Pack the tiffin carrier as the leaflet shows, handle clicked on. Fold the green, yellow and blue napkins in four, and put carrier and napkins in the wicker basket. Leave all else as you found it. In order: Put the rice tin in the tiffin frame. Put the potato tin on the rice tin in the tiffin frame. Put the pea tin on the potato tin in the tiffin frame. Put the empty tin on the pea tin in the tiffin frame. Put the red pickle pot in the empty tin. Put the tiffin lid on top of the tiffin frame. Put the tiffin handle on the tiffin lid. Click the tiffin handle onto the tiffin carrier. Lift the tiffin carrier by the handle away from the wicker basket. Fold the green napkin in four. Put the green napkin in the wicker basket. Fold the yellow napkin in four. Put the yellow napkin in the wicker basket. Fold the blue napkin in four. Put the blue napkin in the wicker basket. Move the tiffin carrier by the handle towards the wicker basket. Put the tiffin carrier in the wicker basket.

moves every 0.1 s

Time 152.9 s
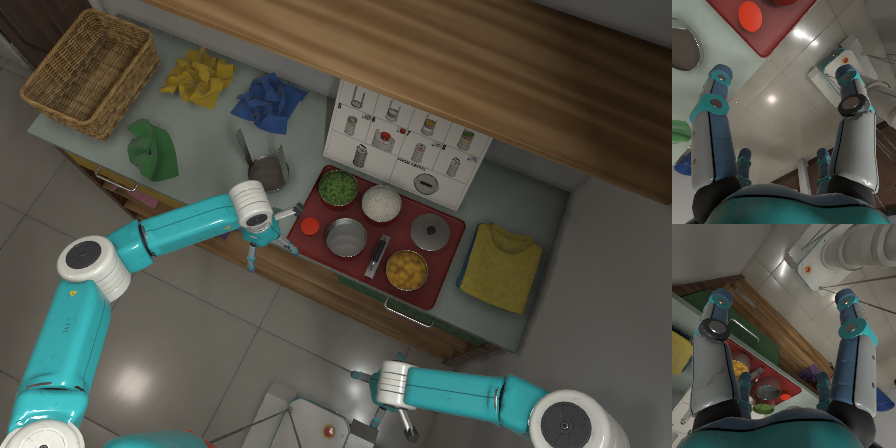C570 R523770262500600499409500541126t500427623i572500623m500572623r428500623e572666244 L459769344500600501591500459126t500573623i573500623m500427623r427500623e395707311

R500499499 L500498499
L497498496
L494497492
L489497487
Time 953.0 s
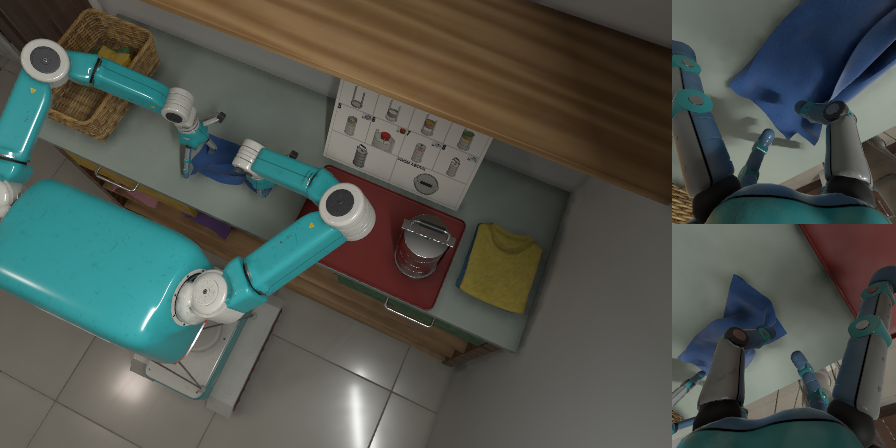C570 R455806397506598517466518408028t500479623i595500609m500521623r405500609e505730344 L404820431504600497593496463036t500525623i596500608m500475623r404500609e339731436

L501504500501505500500
L501506500
L500507500500501500500
L499506500
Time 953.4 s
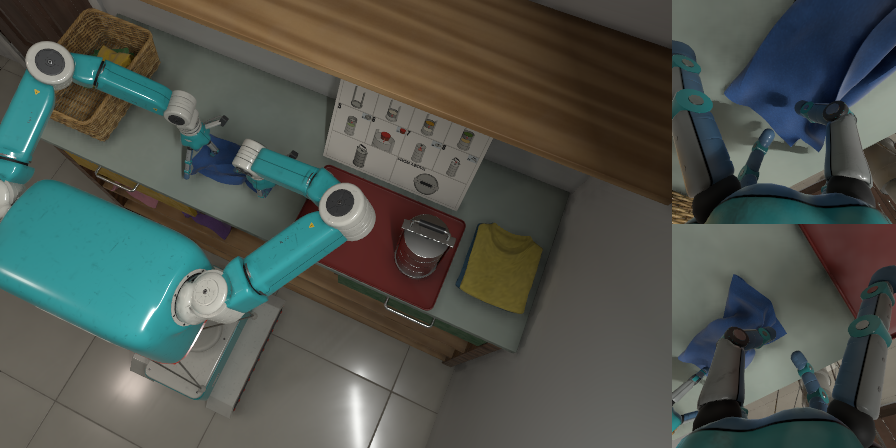C570 R455806397506598517466518408028t500479623i595500609m500521623r405500609e505730344 L404823431504600498591496459036t500525623i596500608m500475623r404500609e340733436

L499504499
L500501499
hold
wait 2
Lt500490502
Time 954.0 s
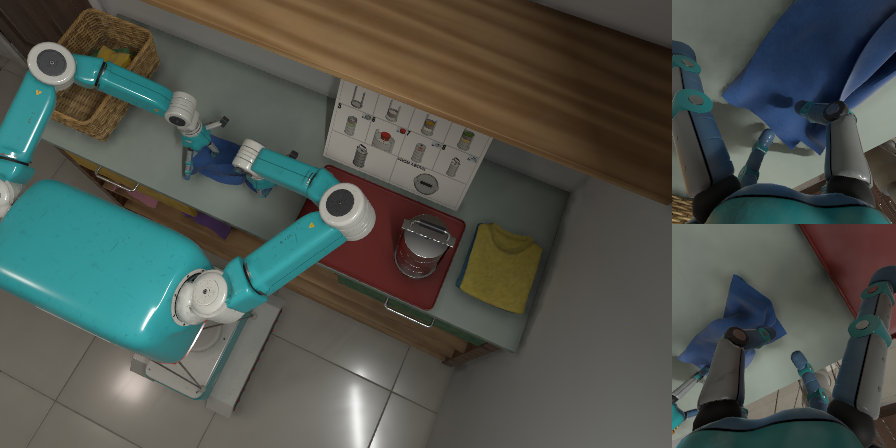C570 R455806397506598517466518408028t500479623i595500609m500521623r405500609e505730344 L405824431504600498591496459036t500525623i596500608m500475623r404500609e340734437

hold
Lt500489501
Lt500490498
hold
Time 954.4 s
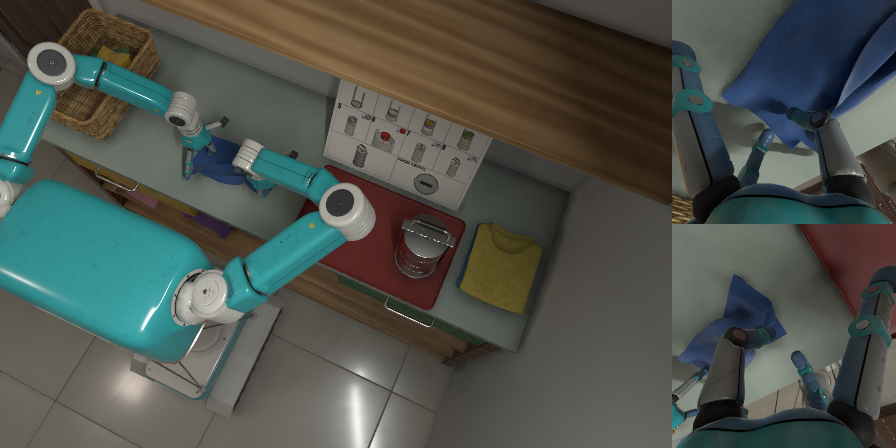C570 R455806397506598517466518408028t500479623i595500609m500521623r405500609e505730344 L405824431504600498591496459023t500511624i596500608m500475623r404500609e340734437

hold
hold
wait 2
Lm500488501
hold
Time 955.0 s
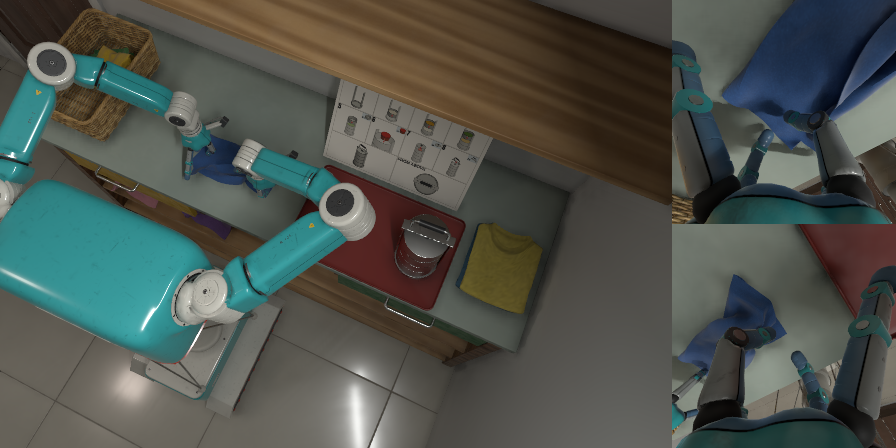C570 R455806397506598517466518408028t500479623i595500609m500521623r405500609e505730344 L405824431504600498591496459024t500509623i596500608m500471624r404500609e340734437

Lm500488500
Lm500489500
Lm500489499
hold
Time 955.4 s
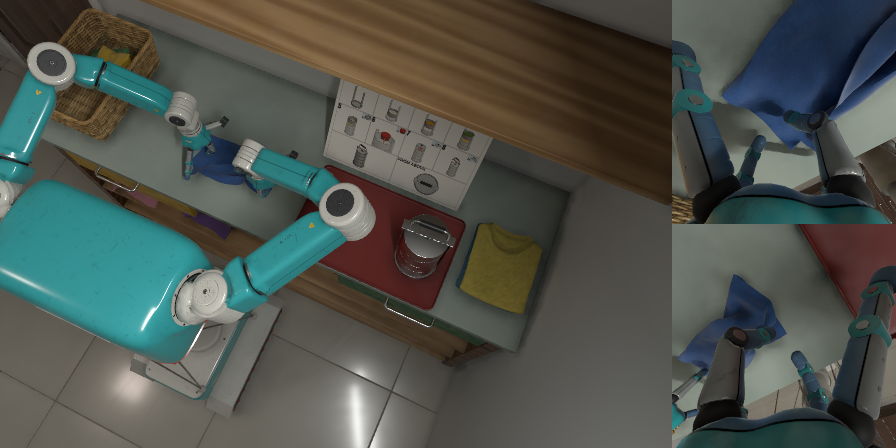C570 R455806397506598517466518408028t500479623i595500609m500521623r405500609e505730344 L405824431504600498591496459037t500509623i596500608m500458624r404500609e340734437

hold
hold
hold
L501500498
L502501497
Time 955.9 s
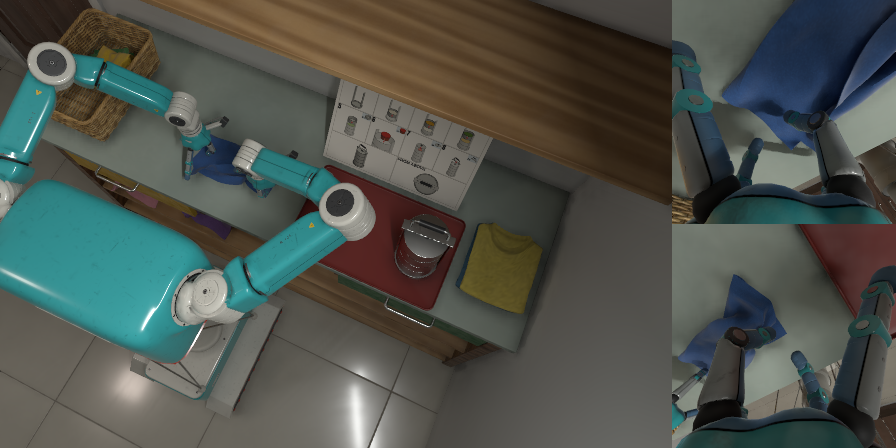C570 R455806397506598517466518408028t500479623i595500609m500521623r405500609e505730344 L405824431504600498591496459041t500509623i596500608m500454623r404500609e341734436

L504501496501501501500
L505502496501501502500
L505502496501500502500
L505502496501500501500
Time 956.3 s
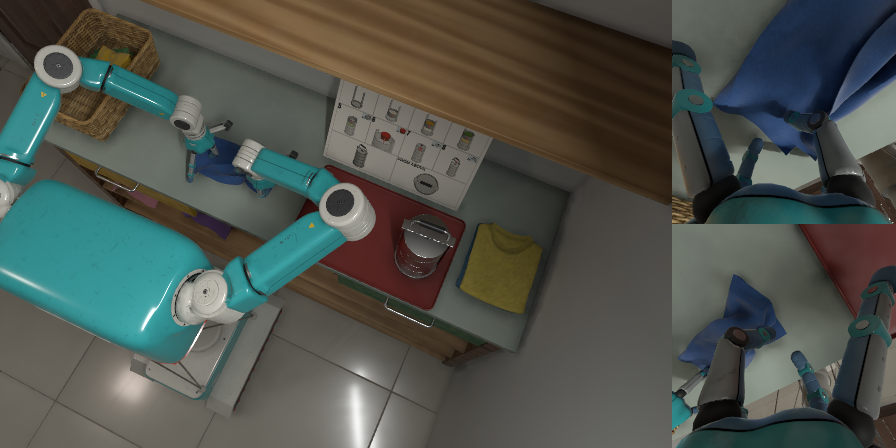C570 R455806397506598517466518408028t500479623i595500609m500521623r405500609e505730344 L407825429501600499591498458041t500509623i596500608m500454623r404500609e344735435

L504501497
L502500497501500501500
L501500498
hold
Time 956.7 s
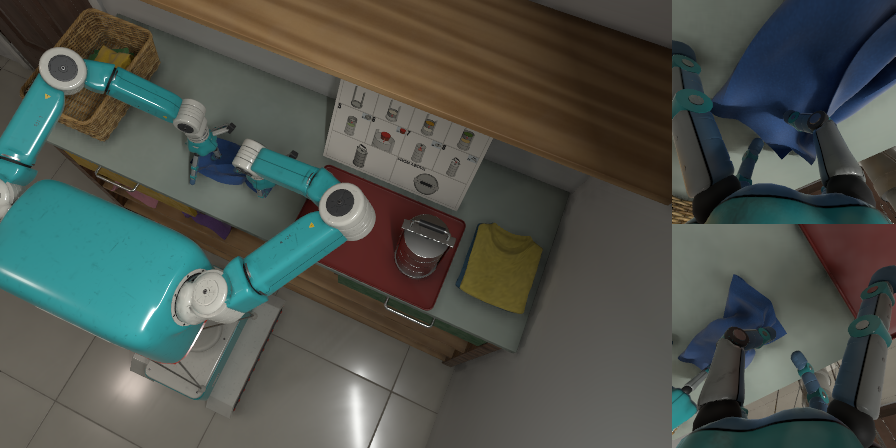C570 R455806397506598517466518408028t500479623i595500609m500521623r405500609e505730344 L408826428500600500591500458041t500509623i596500608m500454623r404500609e346735434

hold
hold
hold
L500498499500500499500
L500499499499500498500
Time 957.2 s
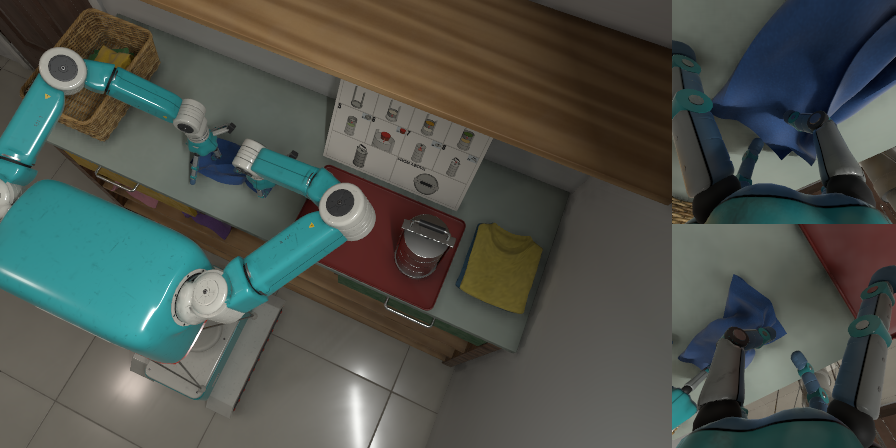C570 R455806397506598517466518408028t500479623i595500609m500521623r405500609e505730344 L408826428501600500591499458041t500509623i596500608m500454623r404500609e346735435

L501499498
L501500498499500499500
L501500498499500498500
L500500499
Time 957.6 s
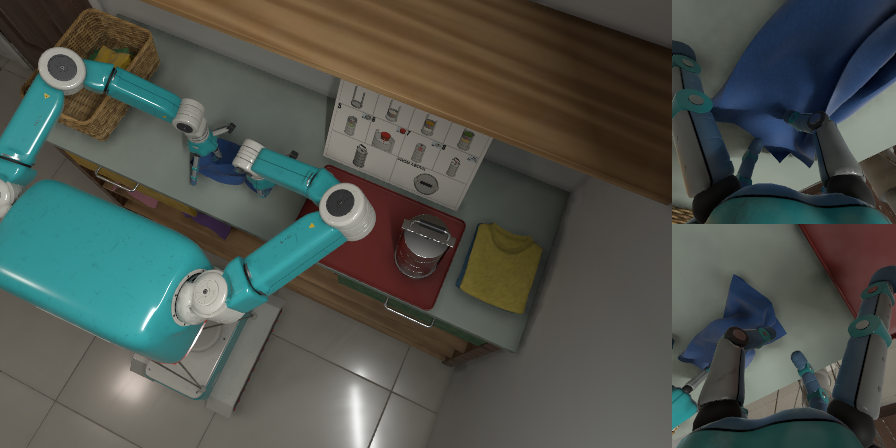C570 R455806397506598517466518408028t500479623i595500609m500521623r405500609e505730344 L409827428504600498591496458041t500509623i596500608m500454623r404500609e345736435

L500501499500500499500
L501502499
L500502499
hold
L499502499
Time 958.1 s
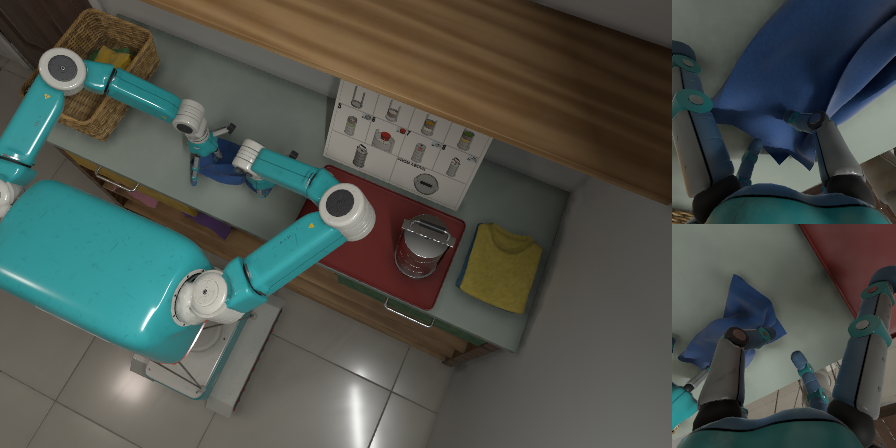C570 R455806397506598517466518408028t500479623i595500609m500521623r405500609e505730344 L409827428504600498591496458042t500509623i596500608m500453622r404500609e345736435

L500502499
hold
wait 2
Lm500511501
hold
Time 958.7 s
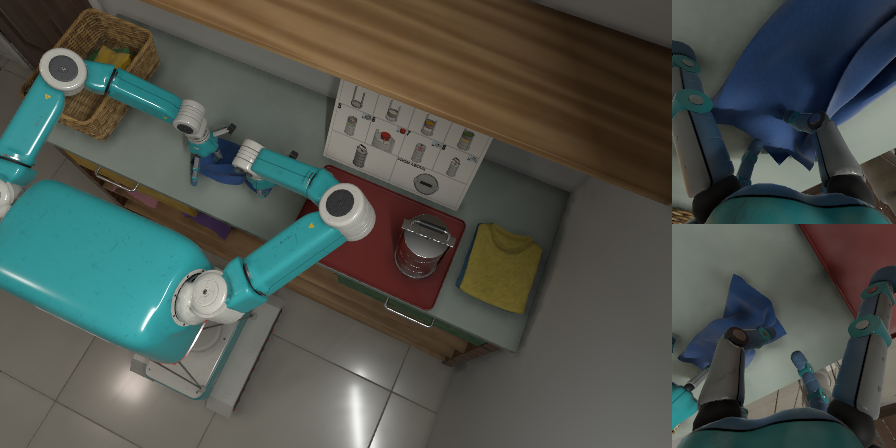C570 R455806397506598517466518408028t500479623i595500609m500521623r405500609e505730344 L409827428503600499591497458041t500509623i596500608m500454622r404500609e346737435

hold
L500502499m500511500
Lm500511500
Lm500511500
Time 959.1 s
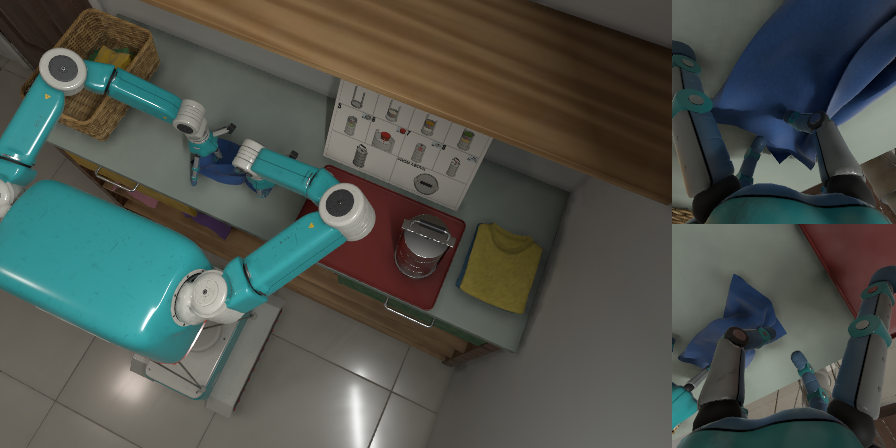C570 R454806397506598517466518408028t500479623i595500609m500521623r405500609e505730344 L409827428503600499591497458035t500509623i596500608m500460623r404500609e346736435

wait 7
L500501499
hold
hold
hold
Lm500507502
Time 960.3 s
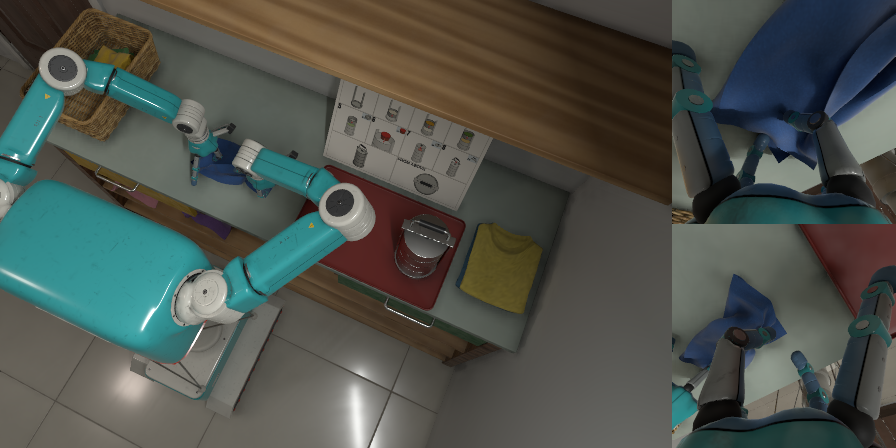C570 R455806397506598517466518408028t500479623i595500609m500521623r405500609e505730344 L409827428503600499591496458030t500509623i596500608m500465623r404500609e345736435

hold
hold
Lm500510500
Lm500511499
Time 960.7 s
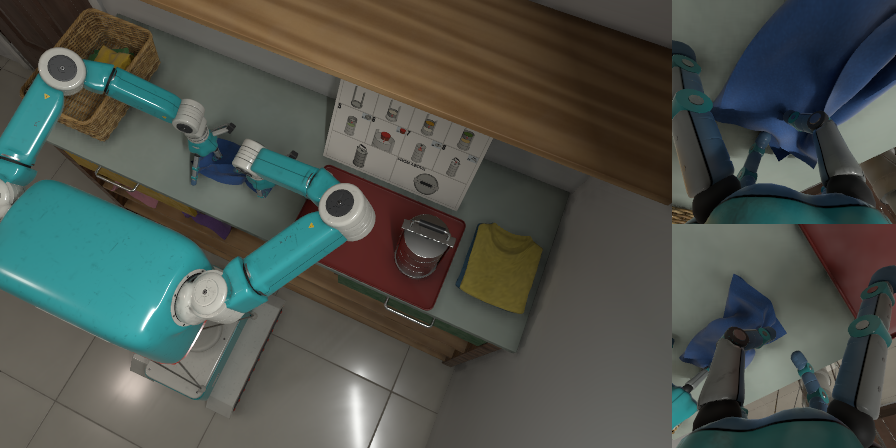C570 R454806397506598517466518408028t500479623i595500609m500521623r405500609e505730344 L409827428503600499591497458026t500509623i596500608m500469624r404500609e345736435

Lm500511499
Lm500511499
hold
hold
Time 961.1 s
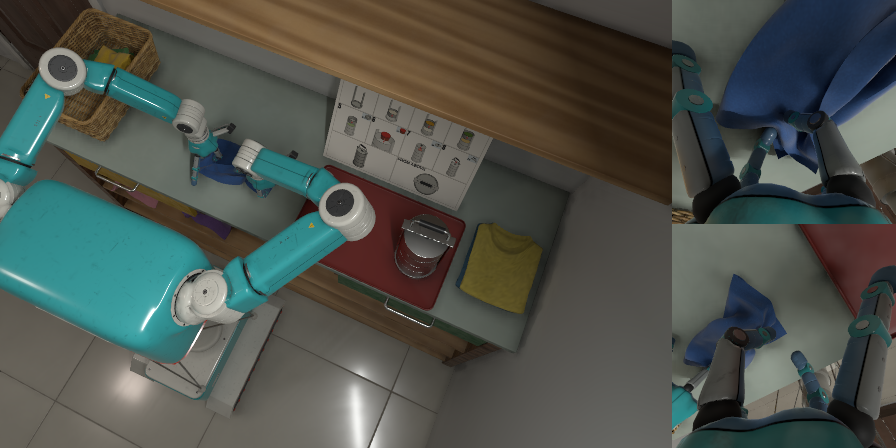C570 R455806397506598517466518408028t500479623i595500609m500521623r405500609e505730344 L409827428503600499591496458016t500509623i596500608m500480623r404500609e345736435

hold
hold
hold
hold
L500501499498500497500
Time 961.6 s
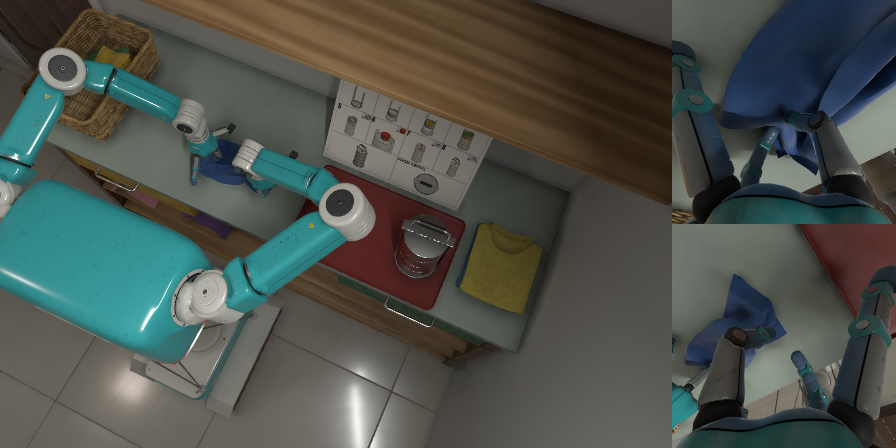C570 R455806397506598517466518408028t500479623i595500609m500521623r405500609e505730344 L409827428504600498591496458014t500509623i596500608m500481623r404500609e345737435

L500501499498500495500
hold
hold
hold
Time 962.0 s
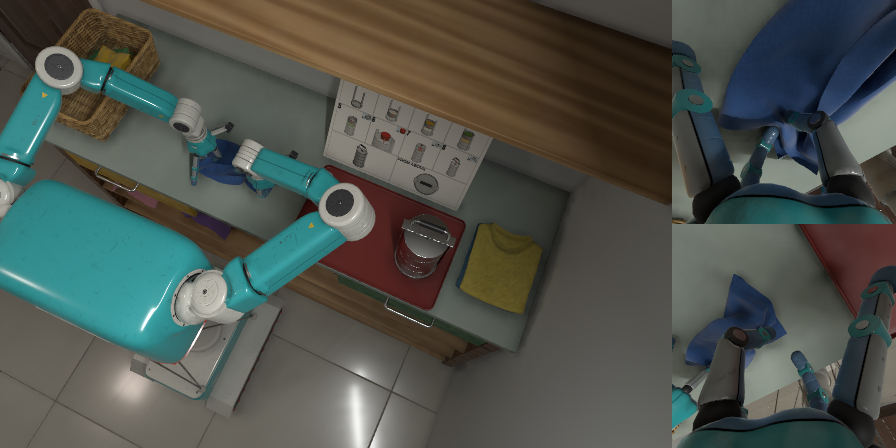C570 R455806397506598517466518408028t500479623i595500609m500521623r405500609e505730344 L409827428508600497591492458013t500509623i596500608m500482623r404500609e343737436

Lm500507500
hold
Lm500507500
Lm500507500
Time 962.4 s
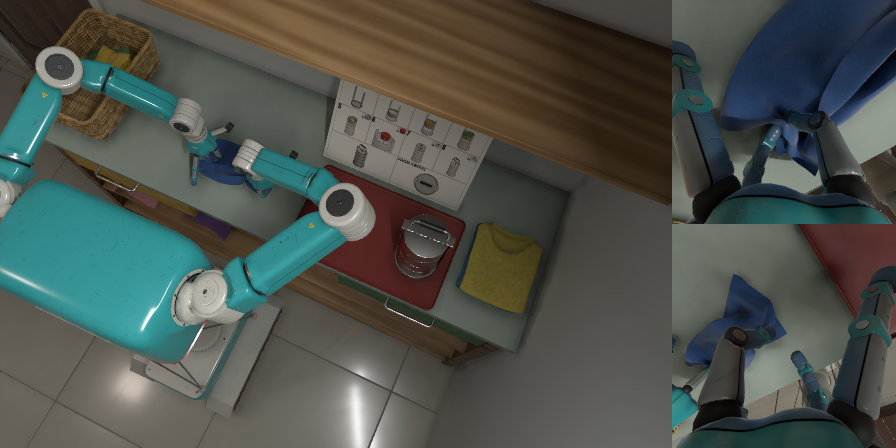C570 R455806397506598517466518408028t500479623i595500609m500521623r405500609e505730344 L409828428508600497591492459007t500509623i596500608m500488622r404500609e343737436

Lm500504501
hold
hold
hold
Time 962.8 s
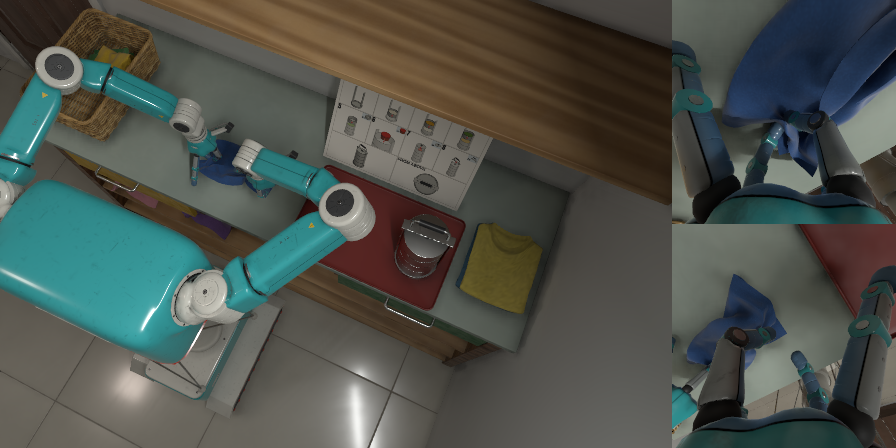C570 R455806397506598517466518408028t500479623i595500609m500521623r405500609e505730344 L409827428508600497591491458003t500509623i596500608m500492623r404500609e343737436

hold
hold
Lt500493497m500506497
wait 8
L500499499
L500497499
L500495499
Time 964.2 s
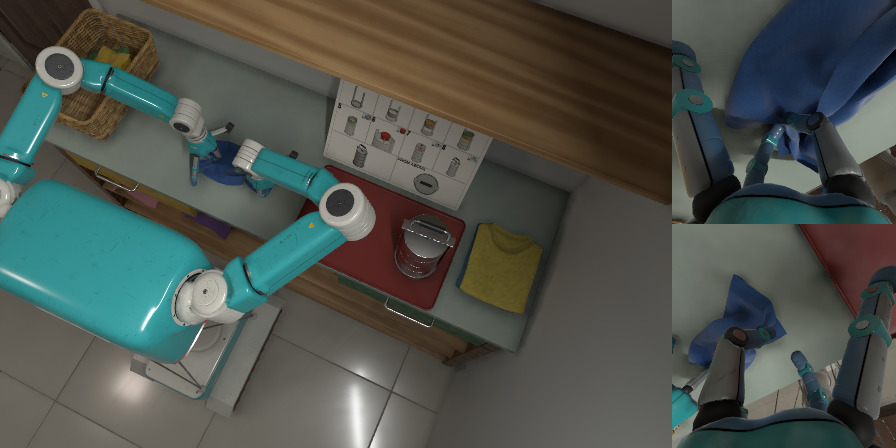C570 R455806397506598517466518408028t500479623i595500609m500521623r405500609e505730344 L409827428508600497591491458001t500507622i596500608m500493622r404500609e343737436

L500492499499500499500
L500490499
L500490499
L500489499
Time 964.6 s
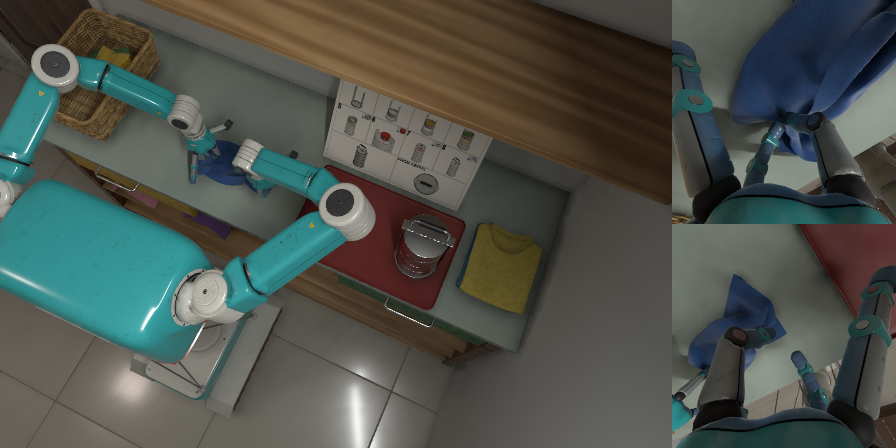C570 R455806397506598517466518408028t500479623i595500609m500521623r405500609e505730344 L409824428509600496590490458001t500506622i596500608m500492622r404500609e342735436

L501489499
L501490499501500501500
L501490499e502492497
L501490499e503492497
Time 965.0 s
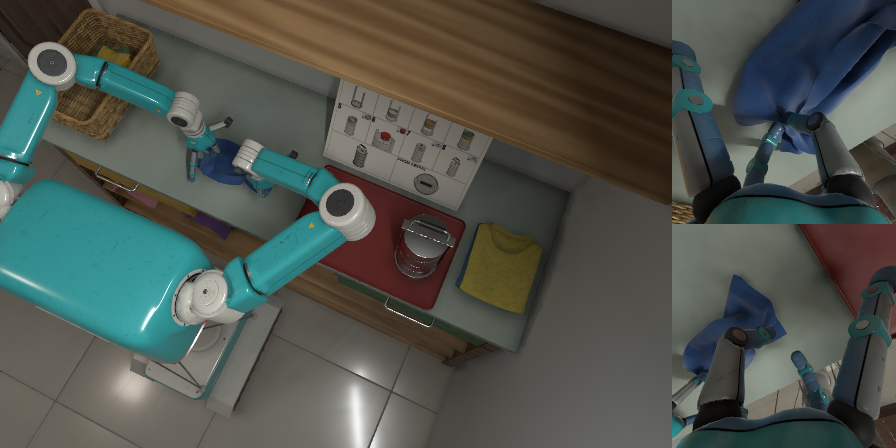C570 R455806397506598517466518408028t500479623i595500609m500521623r405500609e505730344 L410820427508600497590491458001t500506622i596500608m500492622r404500609e342732436

L501490499500500501500
L501490499
L501490498501501501500
L501489499501500501500
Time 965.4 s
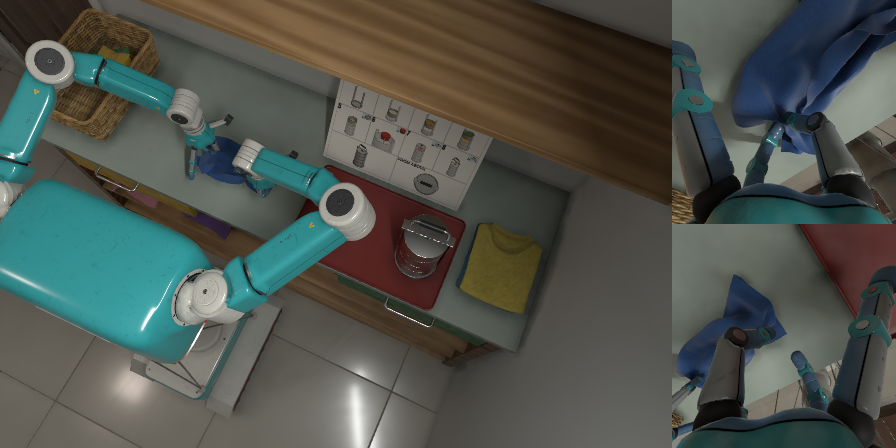C570 R455806397506598517466518408028t500479623i595500609m500521623r405500609e505730344 L410816427506600497590493458001t500506622i596500608m500492622r404500609e342730435

L501489498500500501500
L501490499500500501500
L501490499501500501500
L501491499
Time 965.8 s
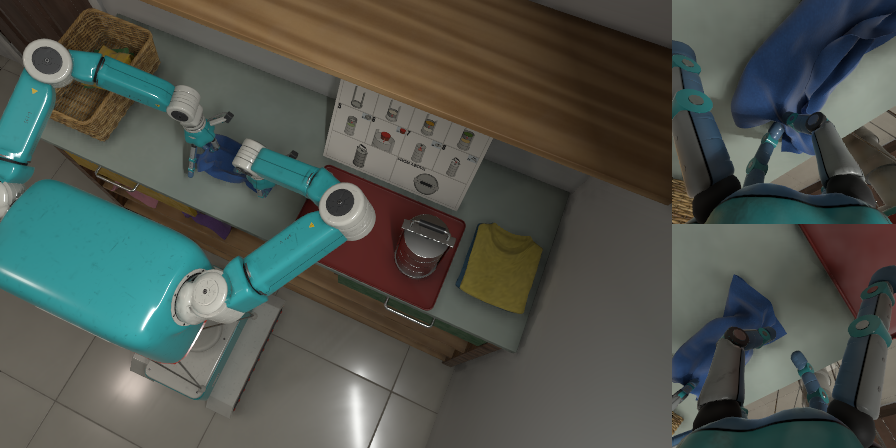C570 R455806397506598517466518408028t500479623i595500609m500521623r405500609e505730344 L411812427505600498591494458001t500506622i596500608m500492622r404500609e343728434

L501492498500500501500
L501494499
L501496499t500496498
L500497499
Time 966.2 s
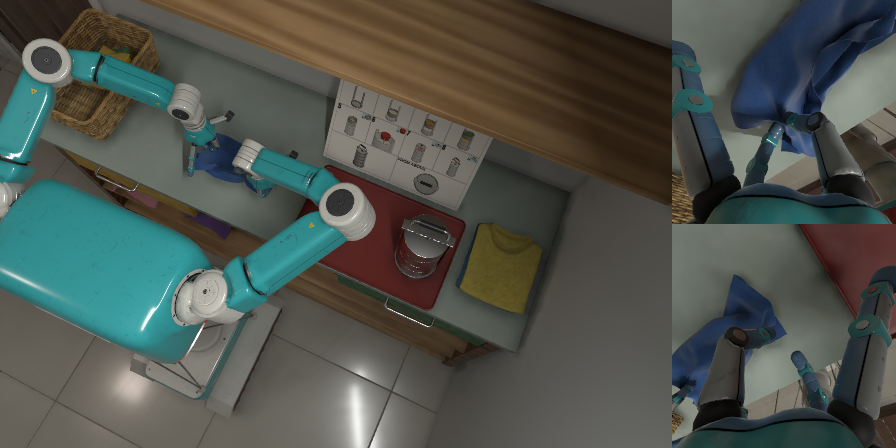C570 R455806397506598517466518408028t500479623i595500609m500521623r405500609e505730344 L411810427504600497591495458001t500506622i596500608m500492622r404500609e343727433

hold
hold
hold
hold
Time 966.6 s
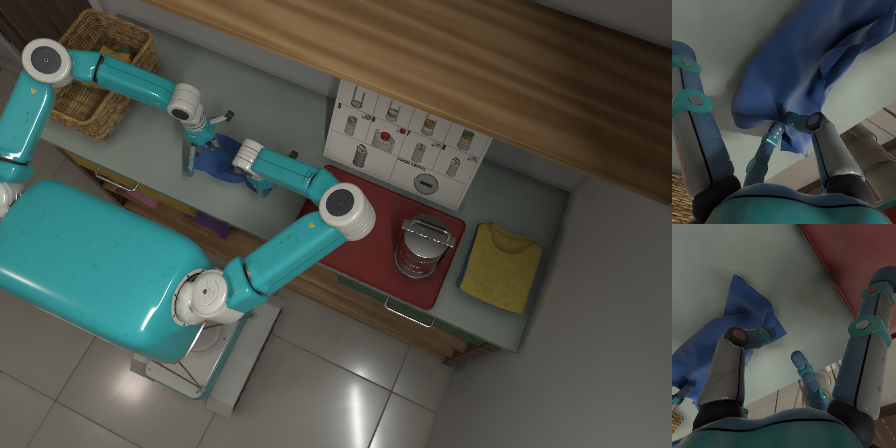C570 R455806397506598517466518408028t500479623i595500609m500521623r405500609e505730344 L411810427504600497591495458001t500506622i596500608m500492622r404500609e343727433

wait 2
L499496500
L499492499501500500500
L500488498501500501500
L500486498
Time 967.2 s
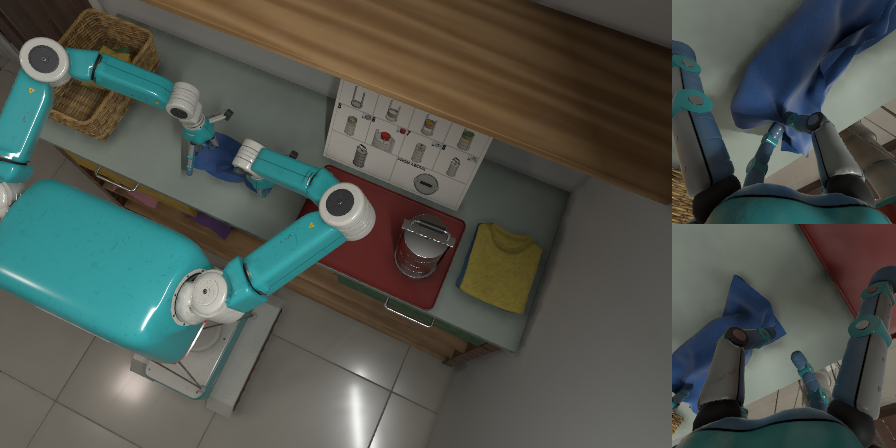C570 R455806397506598517466518408028t500479623i595500609m500521623r405500609e505730344 L411808427504600498591496458001t500506622i596500608m500492622r404500609e343725433

L500484498
L499483498
L499482498501500501500
L500482497
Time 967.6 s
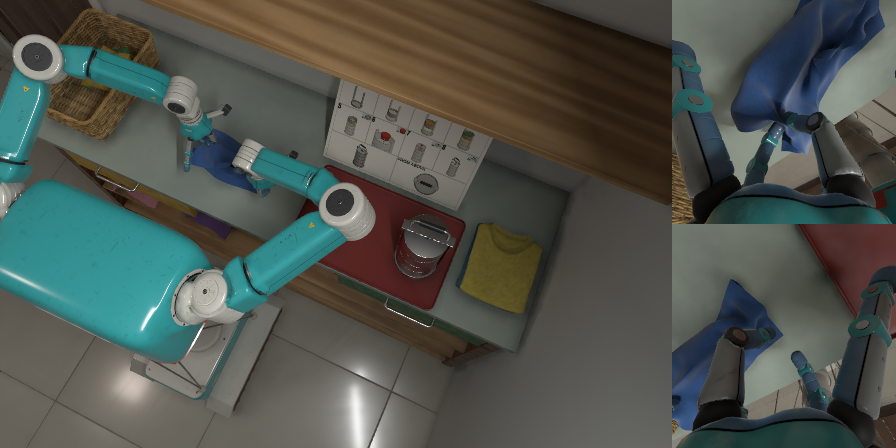C570 R455806397506598517466518408028t500479623i595500609m500521623r405500609e505730344 L411801426503600499591497458001t500506622i596500608m500492622r404500609e342721432

L500482497500500501500
L499482498500500501500
L499482498501500501500
L500482498
